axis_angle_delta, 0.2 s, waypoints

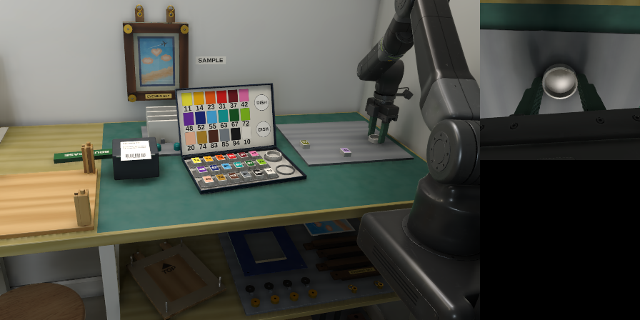R 663 -212 828, 0 0 -100, -99 -11 0, 46. Base. Camera -512 598 1382, 86 -25 -45, -25 -97 5

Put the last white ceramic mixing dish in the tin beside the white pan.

position: -0.1 0.2 1.5; gripper: 4.4
base: 0.0 0.0 0.0
